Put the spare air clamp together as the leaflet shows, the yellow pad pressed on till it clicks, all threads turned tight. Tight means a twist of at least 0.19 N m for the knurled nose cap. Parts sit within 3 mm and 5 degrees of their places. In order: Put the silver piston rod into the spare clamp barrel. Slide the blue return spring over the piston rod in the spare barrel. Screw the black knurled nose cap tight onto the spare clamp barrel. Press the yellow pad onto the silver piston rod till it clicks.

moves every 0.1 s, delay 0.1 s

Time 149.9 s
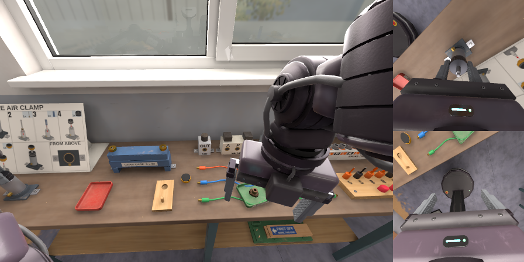C537 R528567281500600500595500469110e584487223 L328612329500600500431500572042e397519290

L503499499501553500500
L503499499501554500500
L503499499501553500500
L503499499501543500500
L502499499500532500500
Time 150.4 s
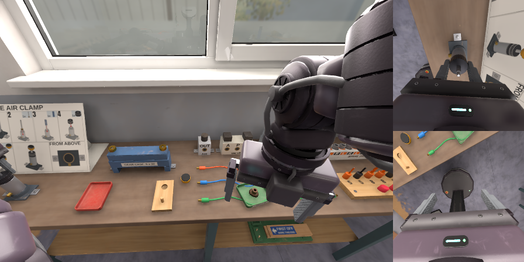C537 R528568281500600500595500469110e584487223 L328612328500600500520500598043e397525295

L501499500500521500500
L499499500501512500500
L500499500501507500500
L500499500500505500500
hold
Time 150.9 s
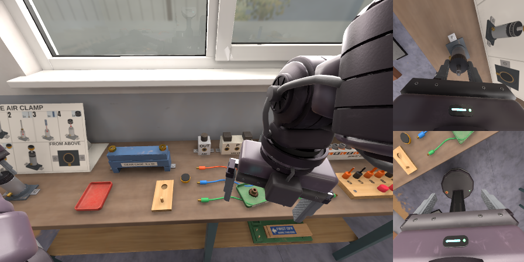C537 R528568281500600500595500469110e584487223 L328612328500600500545500589042e396527296

hold
L500499500501503501522
hold
hold
L500499500500502500500
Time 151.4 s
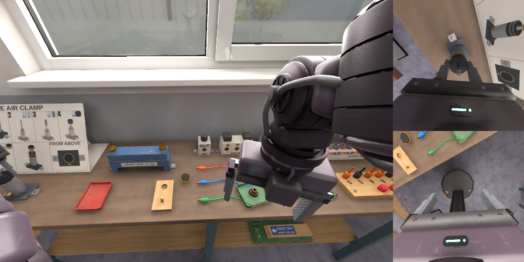C537 R528568282500600500595500469110e584487224 L328612329500600500546500589044e396527296

hold
hold
hold
Le499497498
Le500491495
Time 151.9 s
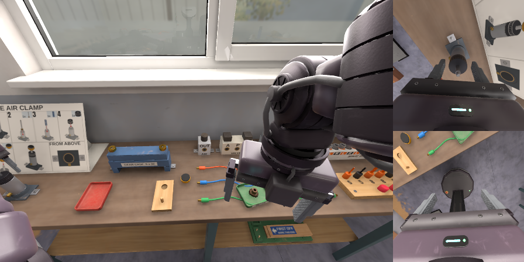C537 R528568281500600500595500469110e584487223 L328612329500600500547500588064e396528296

Le500488493
Le500488492
Le500489492
Le499490492
Le499491492
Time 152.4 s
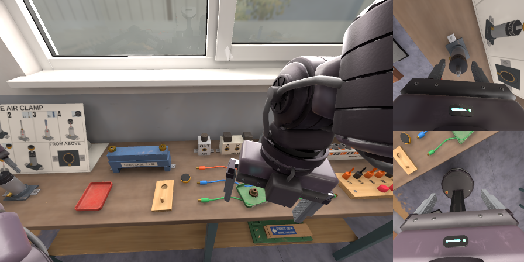C537 R528568281500600500595500469110e584487223 L328612329501600500547500588064e397521292

L501496499
L501488499
L500477498
L501464498
L506458500
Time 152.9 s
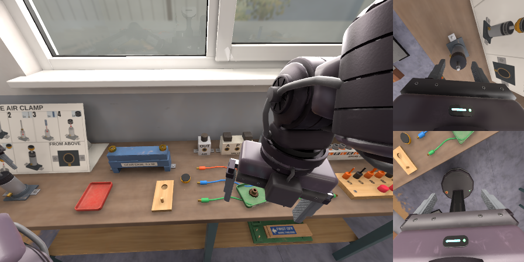C537 R528568281500600500595500469110e584487223 L328606328500600500547500588064e397516288

L521464505500498499500
L536474509500495498500
L547486513499493498500
L548495515499493498500e526479498
L535499511500495498500e511481484
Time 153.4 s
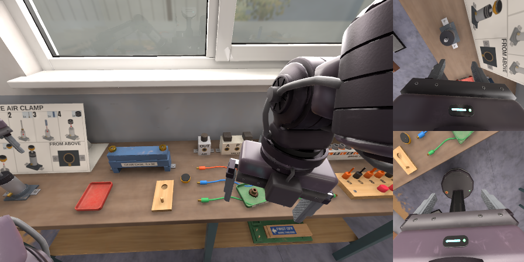C537 R528568282500600500595500469110e584487224 L344592334502600500540499592064e408504287

L522499504500497498500e498486478
L517499500500498499500e494492481
L517499501500498499500e495496487
L518498503499497500500e497498492
L517498503499497500500e498498495
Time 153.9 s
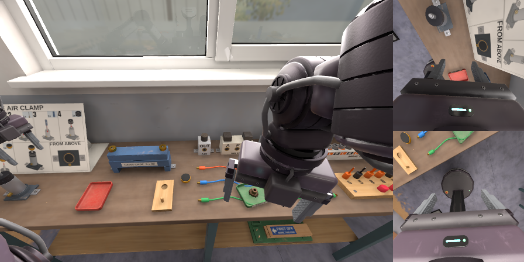C537 R528568281500600500595500469110e584487224 L356591337505600500535498594064e410497278

L525499504500497499500e498497492
L541500504500495498500e497496487
L552501503499494498500e496496484
L555501501500495499500e496497485
L556503498500495499500e495498486
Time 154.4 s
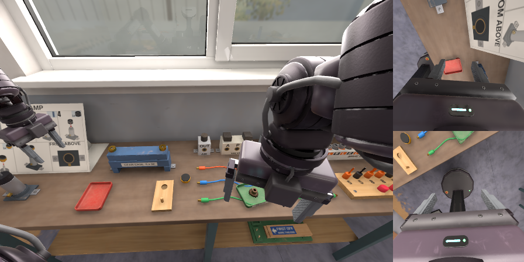C537 R528568281500600500595500469110e584487223 L377592339507600500527498596064e408494271

L555504495499495498500e488503486
L555505493499496498500e480510488
L554506493500496498500e475516491
L554505492500496498500e474520496
L555505492500496498500e481518503
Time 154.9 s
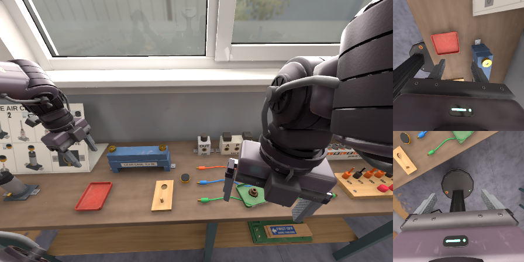C537 R527568281500600500595500469110e583487224 L406595337510599500518498598064e400497263

L555505492500496499500e484518509
L555505492499496499500e490515514
L555505493499496498500
L555505493500496498500
L554505492500496498500
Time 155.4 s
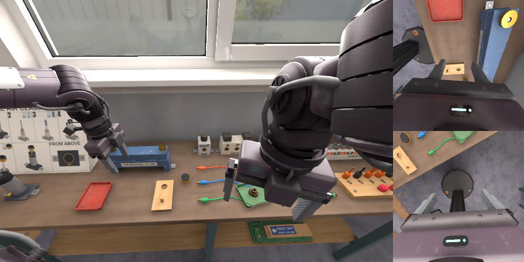C537 R527568281500600500595500469110e583487224 L436598333512599500511499599064e393505267

L554506492500496498500
L554510496500496498500
L553515501500496498500
L550520506500496498500e526505539
L546526511500497498500e524517545
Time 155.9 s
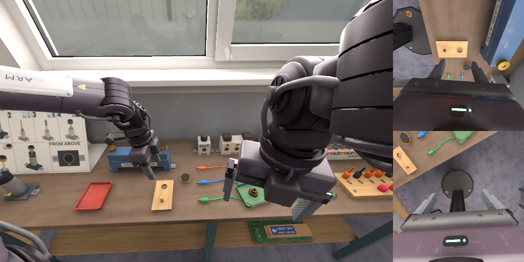C537 R527568282500600500595500469110e583487224 L465604332514599501503499600064e401505281

L541530515500497498500e522527546
L537531516500497498500e524527541
L528528513e524518530
L516522507500499499500
L507514502
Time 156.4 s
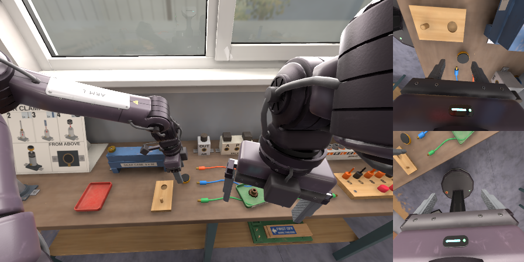C537 R527568281500600500595500469110e583487223 L484620338516599500498500600064e414515302

hold
L500501499
hold
hold
hold
L500499500
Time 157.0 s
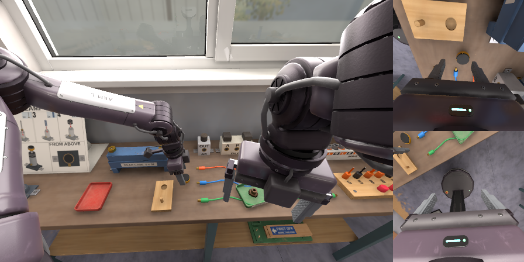C537 R527568281500600500595500469110e583487223 L485623339517599501498500600064e416517305

L499499500
hold
hold
hold
L501506504500499500500
L502513508500498500500
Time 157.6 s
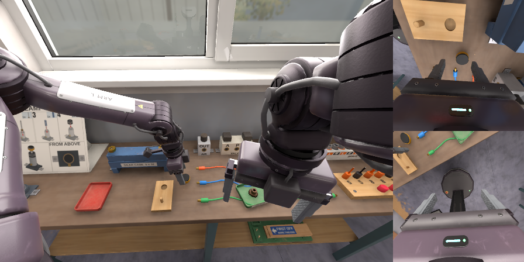C537 R527568281500600500595500469110e583487223 L485623339517599501498500600064e416517304

L504519506
L504521503
L503515500
L501508499501500499460
L501503499501500499460
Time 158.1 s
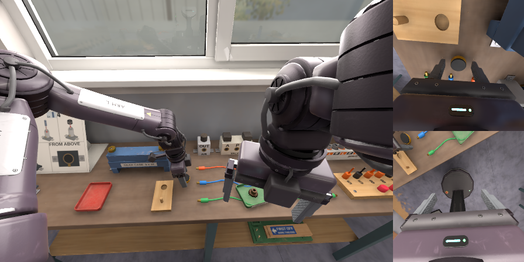C537 R527568281500600500595500469110e583487223 L486632342517599500496500600064e421521309

L500502498500500500460
hold
hold
L500499499500500500460
L500499499500500500460
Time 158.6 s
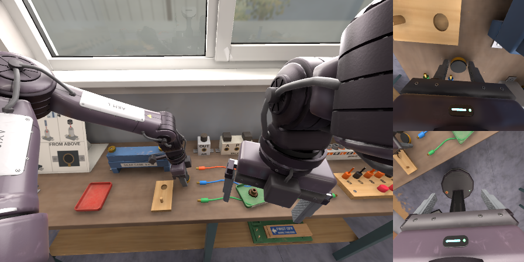C537 R527568281500600500595500469110e583487223 L486633342517598501496500600041e421522309

hold
hold
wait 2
L500489498
L497478497
L489468492e482489485
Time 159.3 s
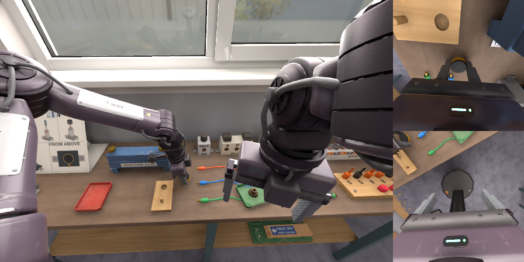C537 R527568281500600500595500469110e583487223 L486630342517598501496500600038e420521308

L477465486
L464470487
L453479490
L448485493
L447488494500499501500e462513470
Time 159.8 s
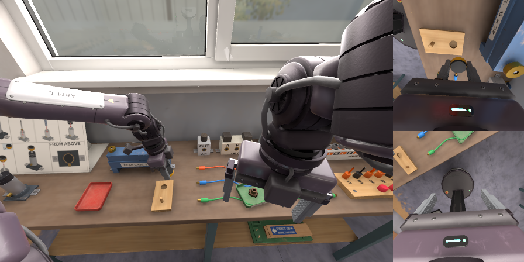C537 R527568281500600500595500469110e583487224 L469616337518598501496500600038e403516296

L447489494
L446489494
L446488495
L447488494
L451489494e484513474
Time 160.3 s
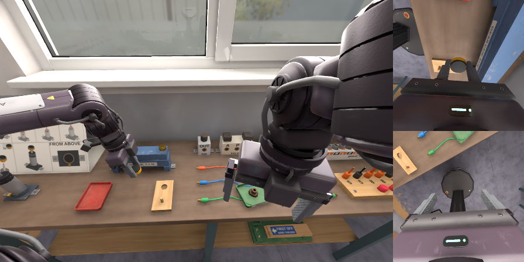C537 R527568281500600500595500469110e584487224 L440609335518598502495499600038e383527278

L454490495e495488474
L452489494e504467471
L449488493500500501500e507466472
L448488493e511468476
L447488494e512473483
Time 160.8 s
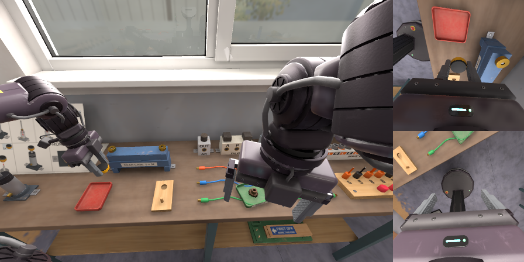C537 R528568281500600500595500469110e584487224 L413604332518598501495500600038e380522262

L447487495e510481489
L448488495
L448488494
L448488493
L448488494
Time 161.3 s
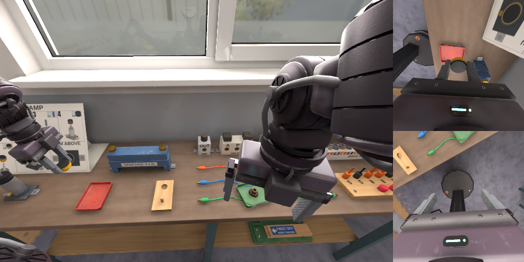C537 R528568282500600500595500469110e584487224 L384598330518598501495499600038e385511255

L448489495
L448492495e515488523
L447494496e518488528
L448495496e512497530
L447498497e504508530
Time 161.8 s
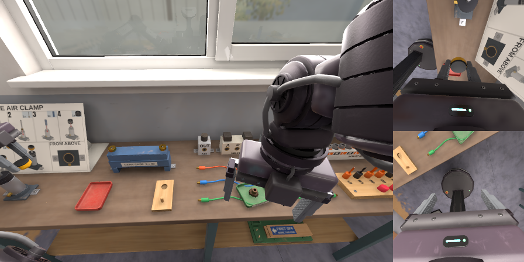C537 R528567282500600500595500469110e584487223 L355593328518598501495500600038e392505264

L449502498e497517528
L453504499e492523524
L462504499e491524517
L474503498e491520510
L487502498e494513505
